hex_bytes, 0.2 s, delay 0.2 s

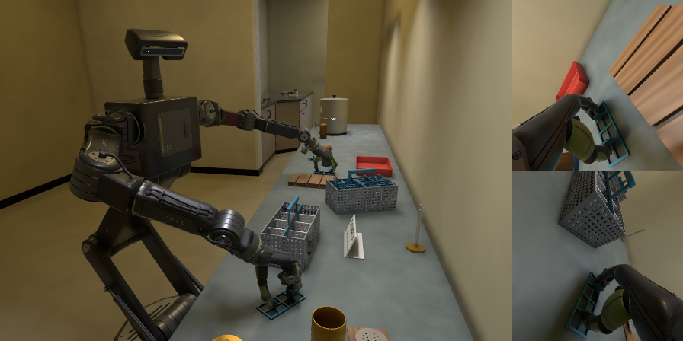R 47 508 675, 23 94 -27, 77 -1 64, 56, tips 15 10 124, 23 81 126, 6 81 125, -10 40 66, -21 39 60. L 337 508 1674, 9 94 34, -96 -1 28, 58, tips 15 -9 124, 23 -82 125, 6 -83 125, -10 -40 66, -21 -39 60. Base. Camera 530, -1 29 96, 100 3 0

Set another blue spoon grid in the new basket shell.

7948006D98008008009828028217FA8007ED7FE8017DE7FC8018017DE7FE7FA7E677F80269C80080080097480778C7E87F584A7F680083A7F58008007F38068057F1800800800
